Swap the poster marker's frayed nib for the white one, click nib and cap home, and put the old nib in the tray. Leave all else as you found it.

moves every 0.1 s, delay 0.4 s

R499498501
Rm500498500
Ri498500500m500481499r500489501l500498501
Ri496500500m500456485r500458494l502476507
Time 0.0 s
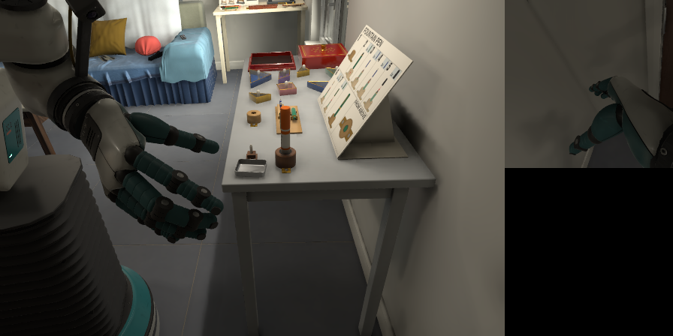C533 R485548322586550508509500400096t515488623i521606624m504606625r487607622l472604602e368505322

Ri495500500m502446462r502437467l506446496
Rm502461457r503452448l507440468
Ri498500500m502484471l504464455
Rr501497481l501491466
Rm500499494r500500496l500501488
Rm500500495r500500495l501500495
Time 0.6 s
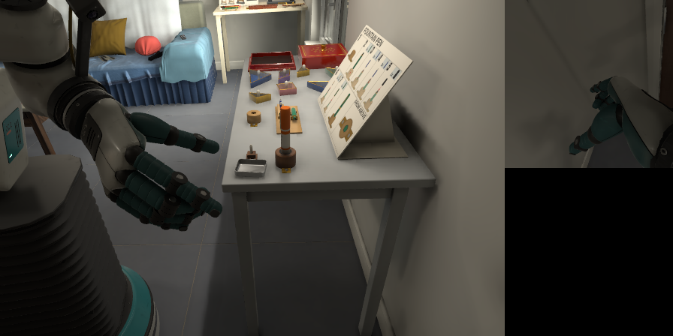C533 R485548322586550508509500400079t515488623i517606624m504559607r488560612l475574609e368505322

Rr500501496l501501497
R498499500501500499500r500500498l501500498
R498500499504501499500r500500499l500500499
R498502497507502499500l500500499
R498504496509503498500
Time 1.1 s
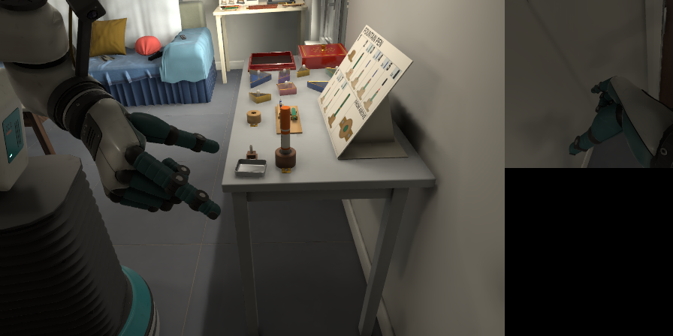C533 R485548322586550508509500400072t515488623i515606624m506543575r490540569l479538563e368505322

R498507495512504497500
R498508494515505497500
R498510492518505497500
R497513492520506496500
R497515492522507496500
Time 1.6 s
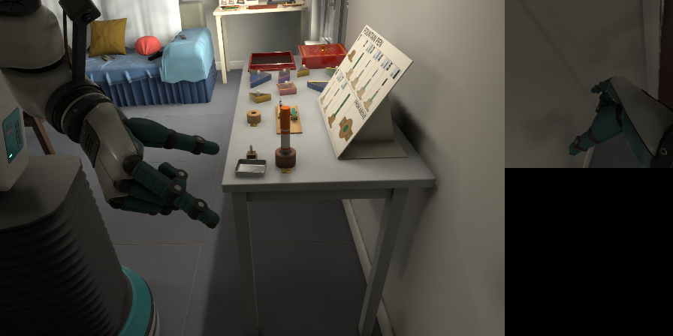C533 R485549321587549510507507401072t515488623i515606624m506543574r490540566l479539560e368507320

R498517493524508496500
R499519494527508497500
R499521495529509497500
R499520495531510496500
R499518493532512495500
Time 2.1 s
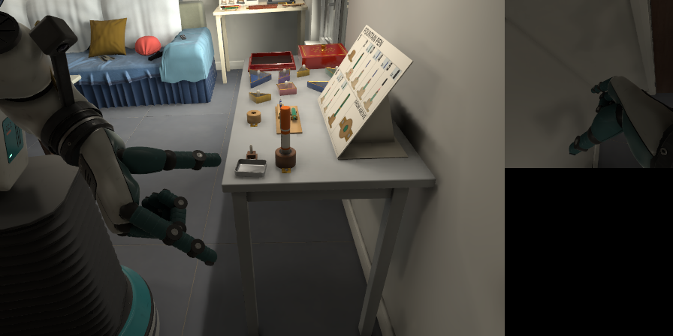C533 R484555317590540515499536407072t515488623i515606624m506543574r490540566l479539560e367517311

R499514488532515494500
R498508480532519493500
R498503474533524492500
R498501470534528491500
R498502471535530491500e513553494
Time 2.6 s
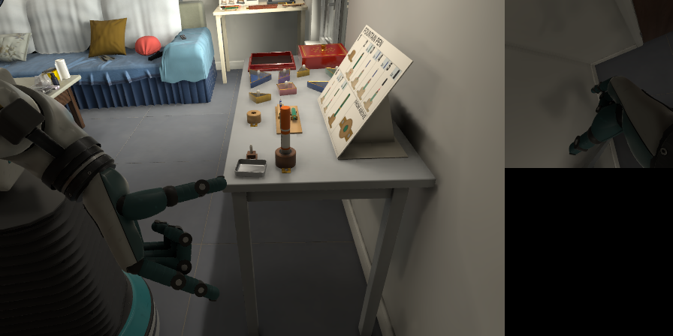C533 R485565314595526516490576436072t515488623i515606624m506543574r490540566l479539560e367534301

R500505477536529493500e517558499
R503509484537528494500
R506508493536527496500
R508513503537526498500
R513513513537524500500
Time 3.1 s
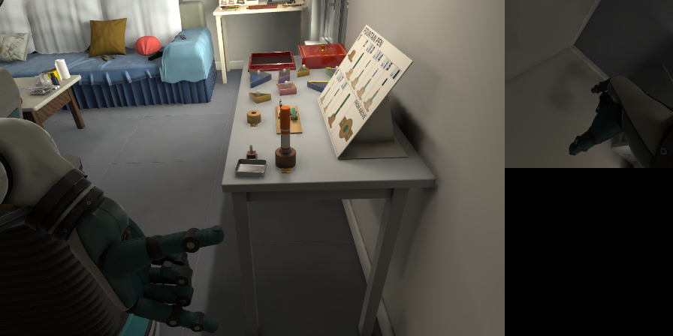C533 R484567300598512488487599492072t515488623i515606624m506543574r490540566l479539560e369557295

R515511521536523501500
R517508529534521503500
R517504536532518504500
R517499543531516506500
R516495548529515507500
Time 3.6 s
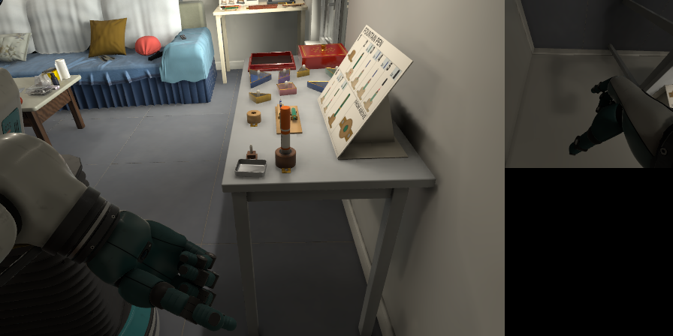C533 R488574296586526457502584554072t515488623i515606624m506543574r490540566l479539560e383578300

R515491552527513509500
R514490553524511509500
R513489553522509509500
R512490552519508509500
R511491551517507509500
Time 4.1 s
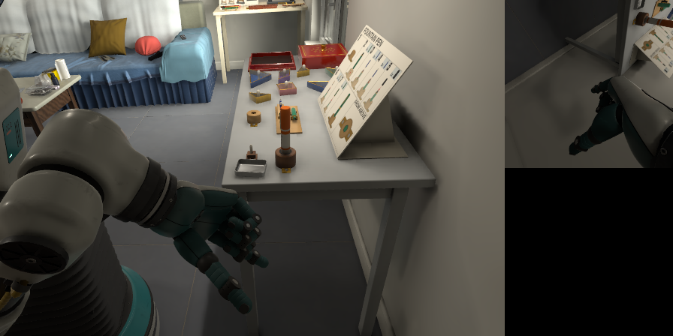C533 R495578311570555455516549586072t515488623i515606624m506543574r490540566l479539560e403586314

R510493549515506508500
R508495545513505508500
R507495541511504507500
R505495536509503506500
R503496530508502505500
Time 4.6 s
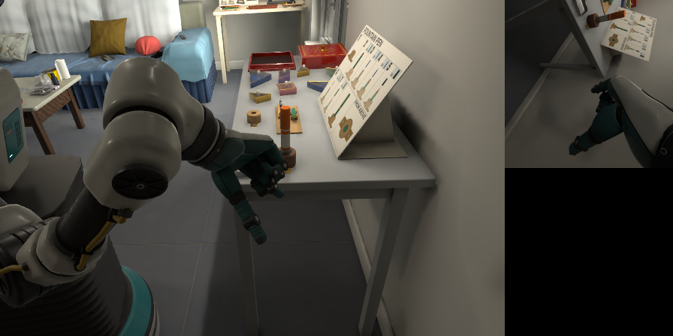C533 R501575337553579470526518595072t515488623i515606624m506543574r490540566l479539560e419583331

R502496524506502504500
R501497518504502503500
R500497512502501502500
R499498506
hold
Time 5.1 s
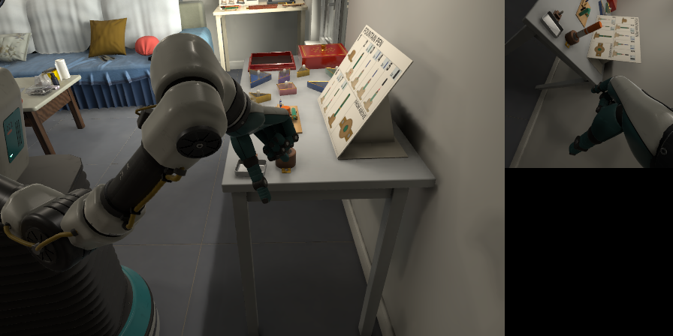C533 R504574357540590483532504595072t515488623i515606624m506543574r490540566l479539560e425581342

R499498501
hold
hold
hold
hold
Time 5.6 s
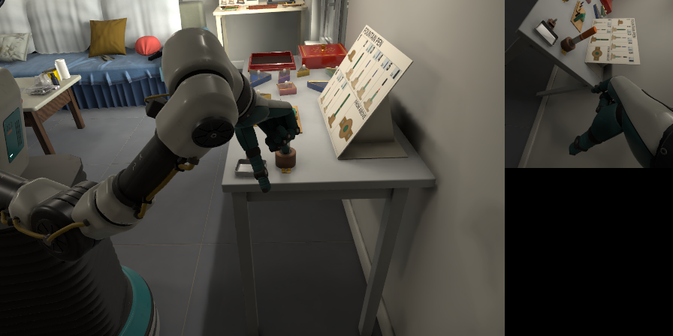C533 R505573364536592487534500594072t515488623i515606624m506543574r490540566l479539560e427580345

R498497501
R497496502
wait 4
B499505509
B498513525
B497523542
B496531556
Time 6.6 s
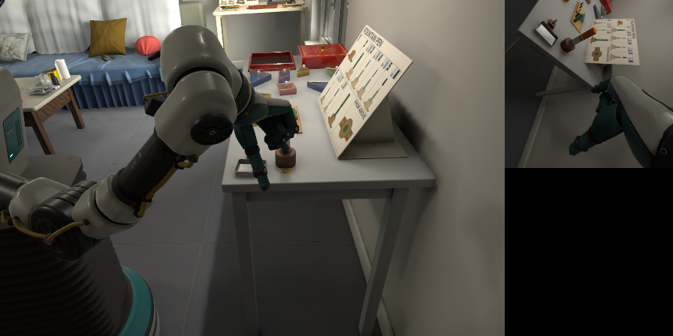C533 R504573364536592487534500594072t515488623i515606624m506543574r490540566l479539560e427580345

B495535563
B494535564
B495531558
B496525548
B498516530
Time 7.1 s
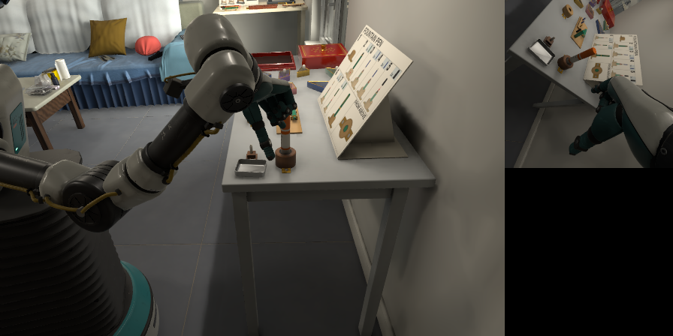C533 R507573392537592491523500597072t515488623i515606624m506543574r490540566l479539560e432580365

hold
hold
hold
hold
hold
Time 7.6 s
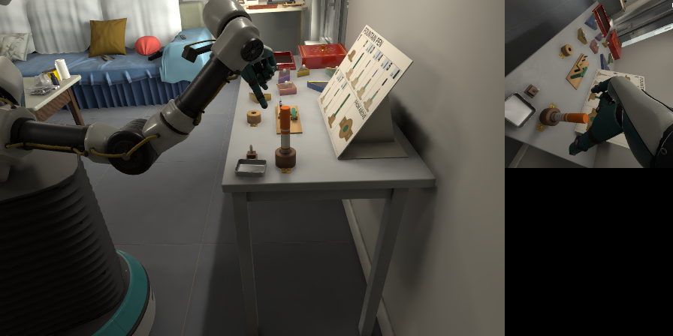C533 R502573441538592498505501600072t515488623i515606624m506543574r490540566l479539560e434580399

hold
hold
hold
R504502501t500508502i500493502
R510505502t500512502i500489502
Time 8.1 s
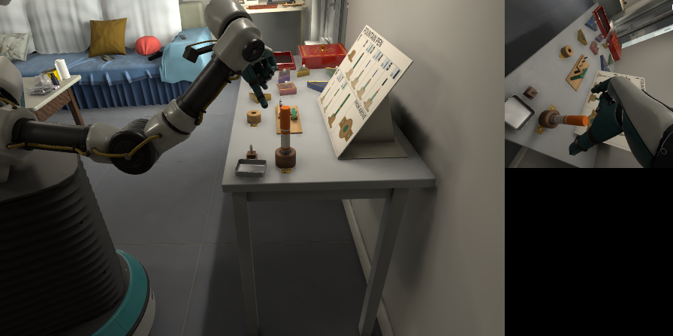C533 R503573441538592498505500600072t515488623i515606624m506543574r490540566l479539560e434580400

R515509503t500512501i500487501
R516510503t500510500i500489500
R515512503t500509499i500490499
R513512502t500510500i500489500
R510511501t500511500i500488500
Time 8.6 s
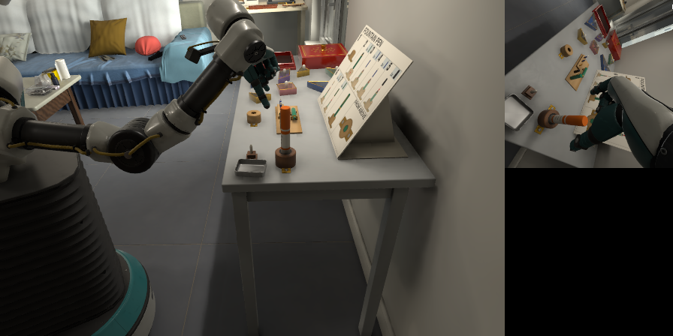C533 R504574441538592498505500600061t515495625i515598626m506543574r490540566l479539560e434580401

R507511500t500511500i500495500
R505510500i500495500
R503510500t500504499i500492499
R503508500t500501500i500497500
R502508500t500507499i500492499m500500499
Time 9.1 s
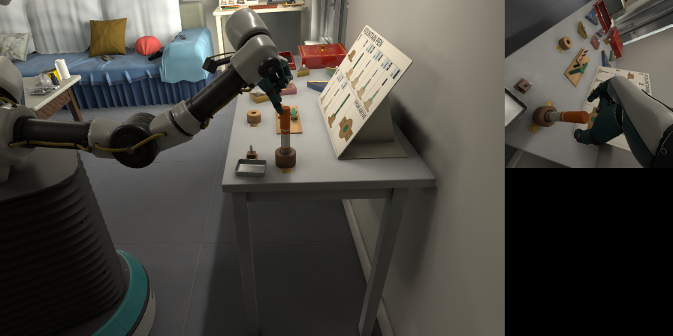C533 R512580442538592498505500600035t515511625i515579626m506543574r490540566l479539560e435578403

R501505500t500501500i500502500m500500501
Rt500499500m500500501
hold
hold
hold
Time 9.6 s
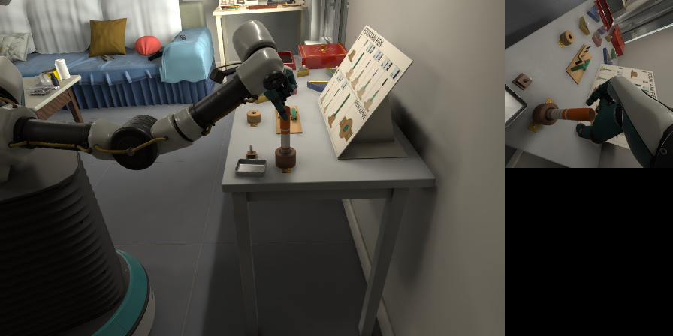C533 R515586442538592498505500600022t515520624i515572625m506543574r490540566l479539560e434580403

Rt500505500i500496500
hold
hold
Rt500503500i500497500
Rt500503500i500497500
Rt500503500i500497500
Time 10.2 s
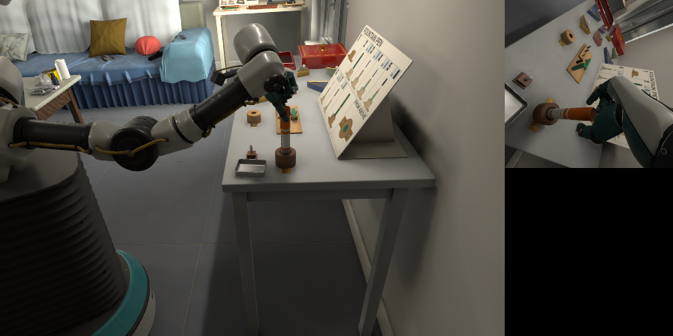C533 R515587442538592498505500600022t515521624i516573625m506543575r490540566l479539560e434580402

Rt499503500i499497500
Rt499504500i499497500
Rt500499500i500496500
Ri500496500
Rt500501500i499500500
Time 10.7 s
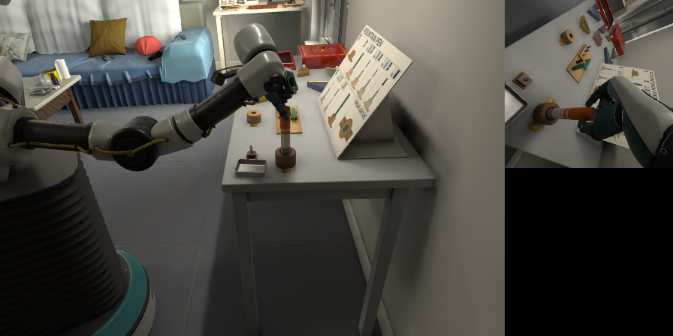C533 R515587442538592498505500600014t515527624i516568625m506543575r490540566l479539560e434580402

Rt501513497i501490497m500500498r500500499l500500499
Rt502525492i504478492m500500497r500500497l500500497
Rt503532487i505471487m500500497
R498496501i505471487m500500497r500500497l501501497
R498493501t502528490i503474489m500500497r500500497
R498490501t503529489i503472488m500500497r500500497l501501498
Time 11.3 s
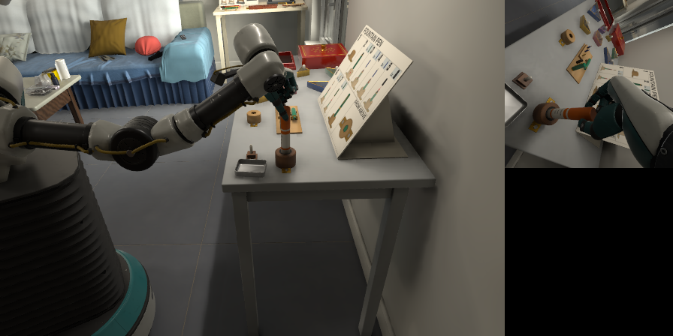C533 R515587442538592498505500600011t515528624i515564625m506543574r490540566l479539559e434580402

R498490501t503531487i503471486m500500497r500500497l500500498
R497489501t502531487m500500497l500500498
R497488501i505471487m500500497r500501497l500500498
R497490500
R499494501m500501497l500501498
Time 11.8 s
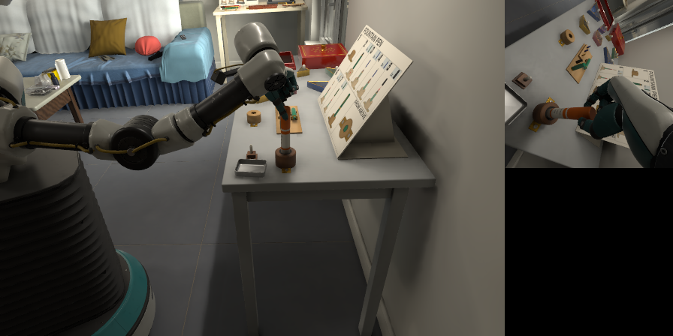C533 R515586442538593498505500600008t517530624i517563625m506543568r490540560l479540555e434579403

R499488501
R498477501t501530487r499501499
R498470500
R498471500
R498480500r500502499l500501500
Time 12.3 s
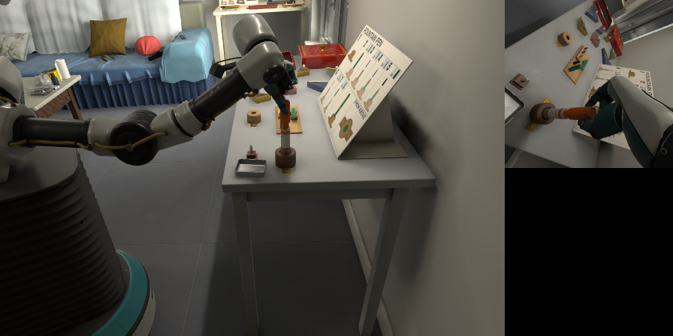C533 R515582442538592498505500600008t517530624i515563625m506544564r491541557l479541552e435577403

R498489500
hold
hold
R494497508501498499500t502528489i505473489
R490500517501497499500t501524491i504477491
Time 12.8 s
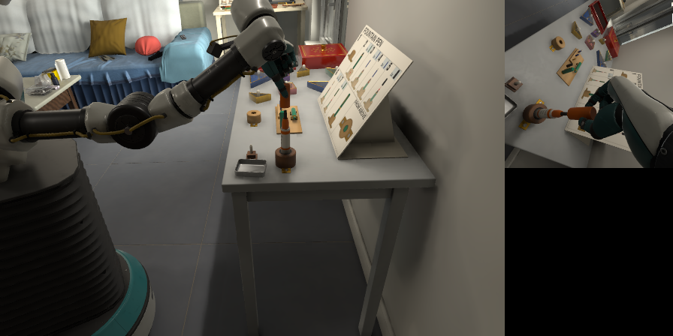C533 R515571442538592498505500600008t516530624i515563625m506545563r490542556l478542551e435568405

R486513527501495500500t501522492i504479492
R484528532500494500500t500520493i503480493
R483541534501492500500t500519494i503481493
R483546532501492499500t500518495i503482494
R483548532501492500500t501517494i503483494
R483548531501493500500
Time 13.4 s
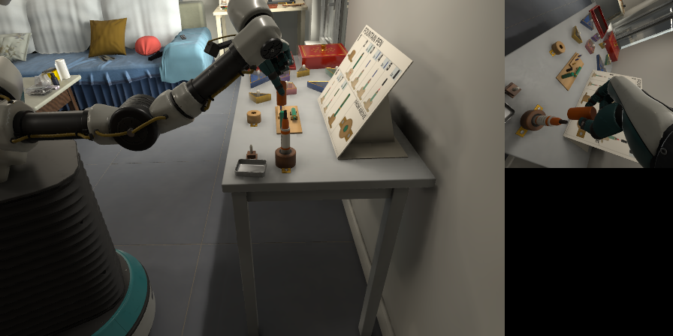C533 R512573448539592500501499600008t516530624i515563625m506544563r490543556l478542551e435571407

R485546529501494500500t502517495
R488544523501495500500i503484495
R492538515501496500500t502516495
R495532507
R497521502
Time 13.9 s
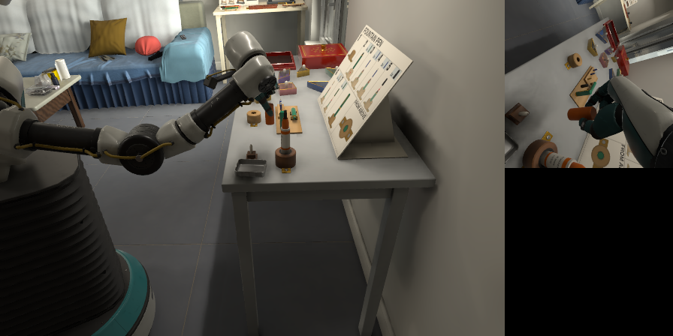C533 R505595463539592506489498599009t515530624i515563625m506544563r490543556l478542551e432590412

R498512501
R499503501
hold
hold
hold
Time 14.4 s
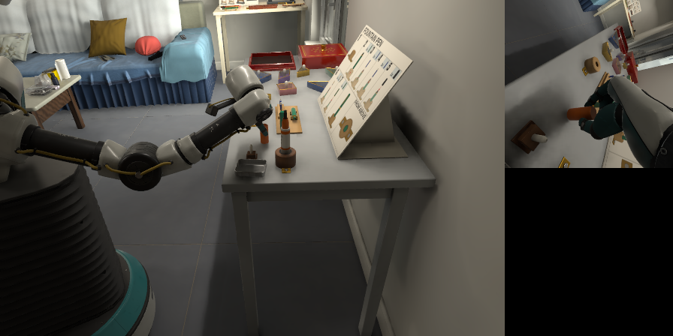C533 R501613470538592509483497599009t515530624i516564625m506544563r490543556l478542551e427602413

Rt501508498i500492498
Rt501500500i500499500
Rt500498500i500502500
Rt500496500i501504500
Rt499492500i500508500m500499503r500499502l500499501
Rt500493500m500500506r500497503l501498505
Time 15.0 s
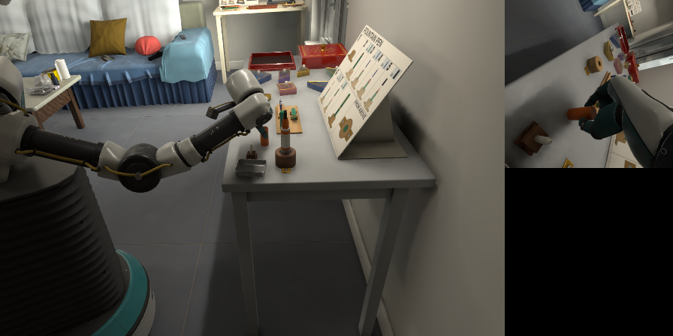C533 R501614470538592509483497599009t515530624i516564625m506544563r490543556l478542551e427602413

Ri499504500m500499507r500498506l500499503
Rm500500506r500499504l501498503
Rm500500505l501498503
Rr500500502
R499494500m500500502r500500502l500500502
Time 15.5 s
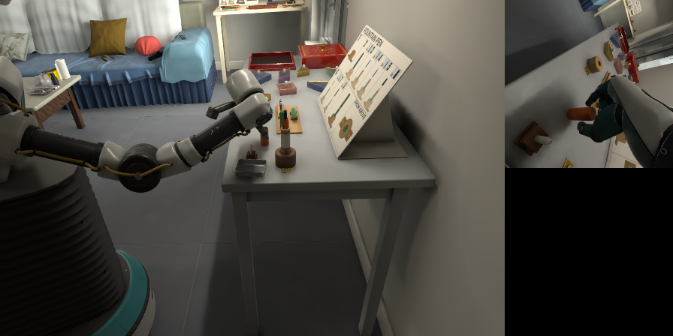C533 R501614470538592509483497599019t515523624i516571626m506544565r490542557l478541552e427602413

R499487500r500500502l500500502
R499477499r500500502
R498469498r500500502
R500464493500502499500r500500502l500501501
R501464485499504499500
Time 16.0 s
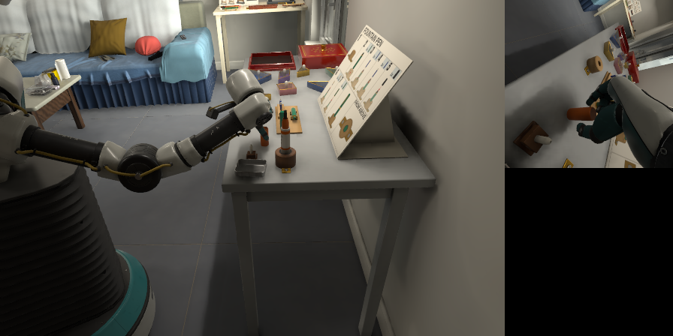C533 R501614470538592509483497599023t515520624i516573626m506544574r490540563l479539557e427602413

R503463476499506499500
R505460469499506499500
R507457466499507499500
R509458464499508499500
R513464465499508500500
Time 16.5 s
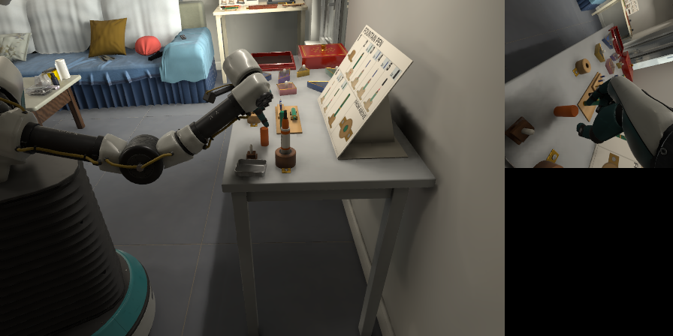C533 R502601467539592508486497599023t515520624i516573626m506543574r490540566l478539559e430596413

R519474467499508500500
R520484473499506499500
R518492480499505499500
R511496489
hold
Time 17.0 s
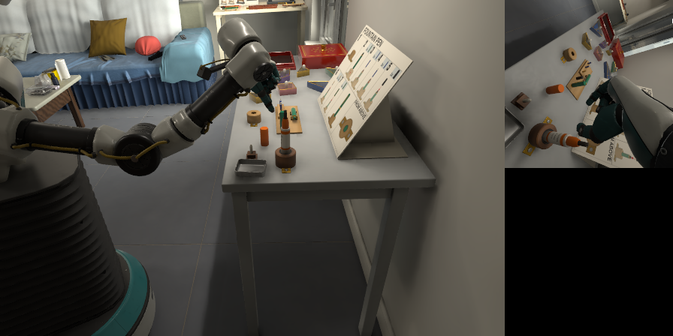C533 R507583451541591502498499600023t515520624i516573626m506543574r490540566l478539560e434584405

R500498499
hold
hold
R498502501t500505500i500495500
R498505501
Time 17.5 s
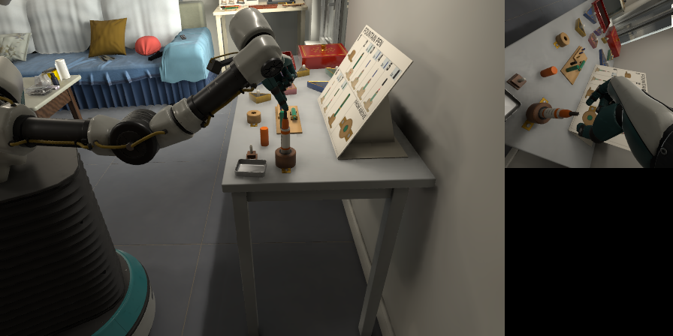C533 R515579442541591499504500600023t515520624i516573626m506543574r490540566l478539560e435576403

R499508500i500494500
R499508500t500504500i500494500
R498509500t500504500
R498508501t500504500
R498508500i500496499
R498507501i499500500
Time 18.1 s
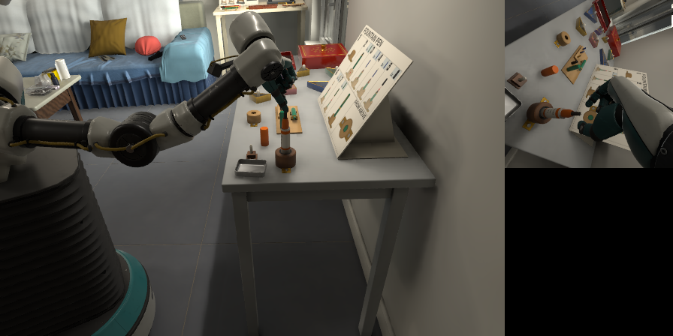C533 R515581442541591498504500600016t515525624i516568626m506543574r490540566l478539560e435578402

R498504500
hold
hold
hold
R499498501t500505500i501494500
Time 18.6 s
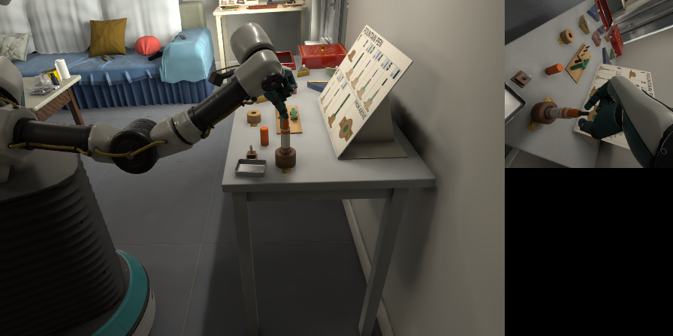C533 R515586442541591498504500600009t515529624i516562625m506543574r490540566l478539560e434582402

hold
Rt500505500i501493500
R498498501t500504500i501494500
Rt500504500i501494500
Rt499504500i500498499
Rt500504499i501494498
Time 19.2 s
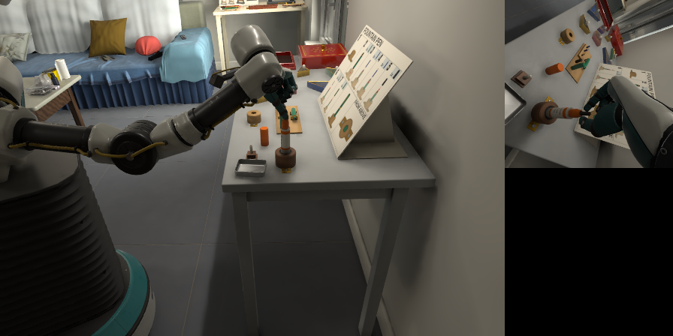C533 R515586442541591498504500600002t515533624i516558626m506543574r490540566l478539560e434582402

Rt501509497i502489496m500500498r500500498l501500498
Rt502514495i503483494m500500497r500500497
Rm500500497r500500497l501500497
Rt501514495i502484494m500500497r500500497
R499497500m500500497r500500497l500500498
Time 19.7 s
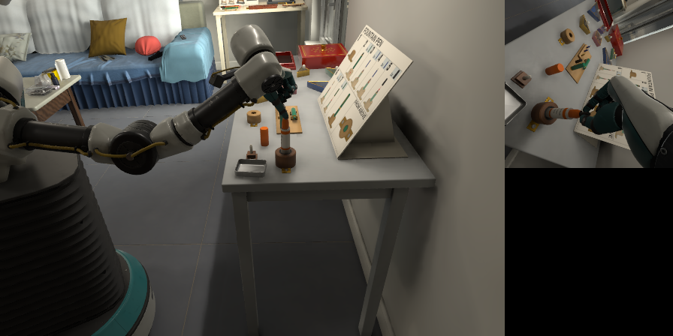C533 R515586442541591498504500600000t515536625i516556626m506543574r490540566l478539560e434582402

Rt501510497i500488496m500500497r500500497l500500498
R498496501t500506498i499492497m500500497r500500497l500500498
R498495501m500500497l500501498
R498494500t500508497i501490496m500500497r500501498l500501498
R498492500t501511496i502489496m500501498l500501498
R498489500t501512496i502488496m500501498r500501498
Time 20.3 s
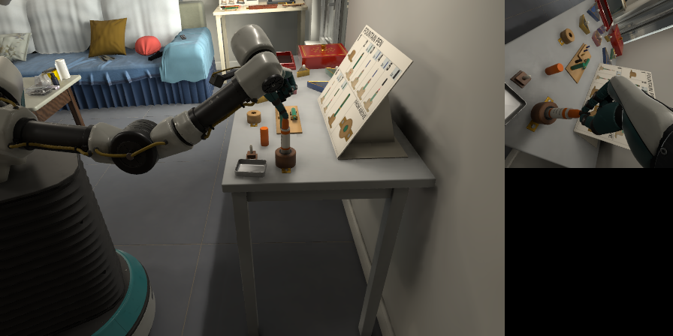C533 R515586442541591499504500600000t516537624i518554626m506544568r490540561l479539555e434582402

R498488500m500501498l500501499
R499486500t501507498i501492497r499501499l500501499
R498485500m500500501
R498489501l500500501
R498494501r500501501
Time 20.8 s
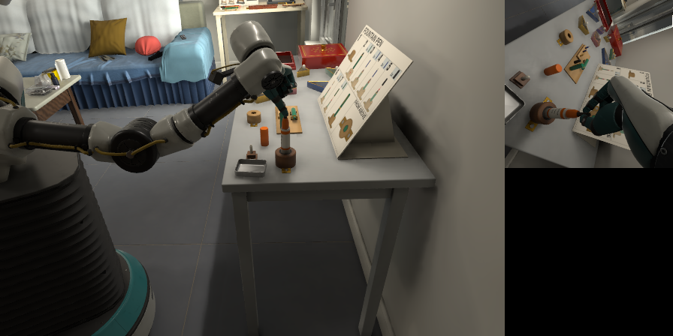C533 R515584442541591499504500600000t515536624i516554626m506545564r490541558l478541552e434580402

hold
hold
R491500498500500499500
R483504495500500497500
R474516490500500496500
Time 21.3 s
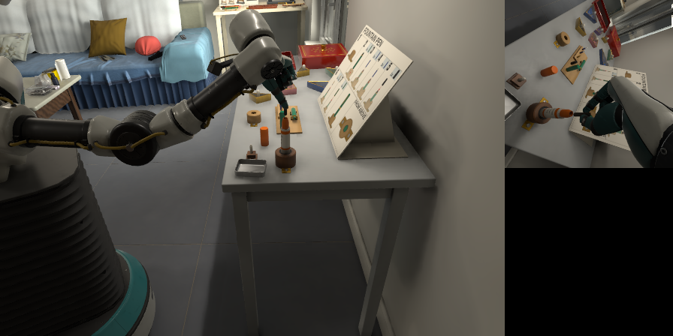C533 R515580442541591498504500600000t515536624i516554626m506545564r490542557l478542552e435577403

R470528489500500495500t501508498
R469541489499500495500t501510497i501490497r500500499
R471546491499499495500t502511496i502489496m500500499l501500499
R474547492500499495500t501513496i502487495
R477543493500500495500t502514496i503486495r500501499l500500499
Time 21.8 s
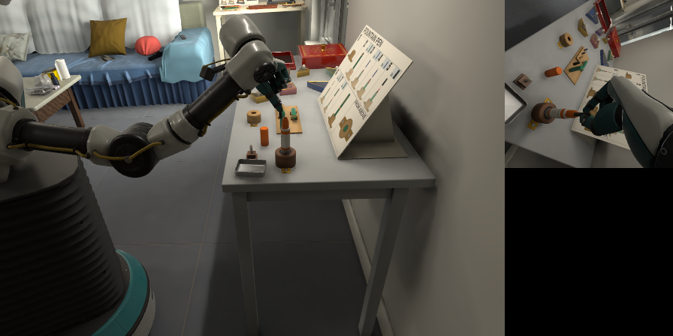C533 R510582440544590498504500600000t515536624i516554626m506545564r490543558l478542553e433585399

R483533495500500496500t502512496i502488496m500500499
R488522497t501508498i501492498
R493511498t501506498m500500501
Rr500499501l501500501
hold
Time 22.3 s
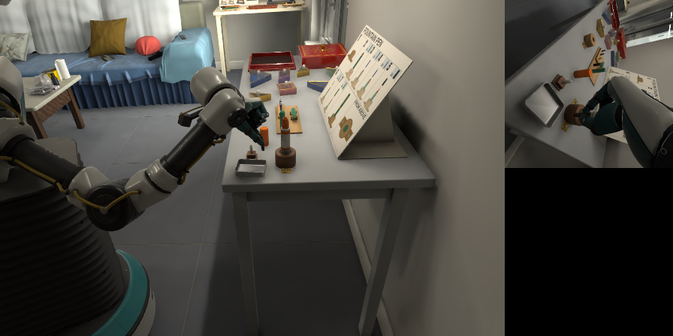C533 R498603436552585498504500600000t515536624i517554626m506545564r490543557l478542552e421606382

Rt502508498i501493498m500500501
hold
R499498501
R499499501
R498505501i500495498r500500501l500499501
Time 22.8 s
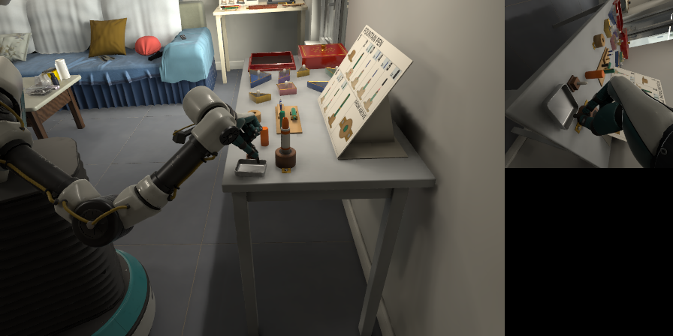C533 R495609434554584498504500600000t515535624i516553626m506545564r490543557l478541552e417609377

R497512501t501508498m500499501
R496514501t501507498m500499502
R496511501i500497499r500499501l501500501
R493507501
R491504501m500500501
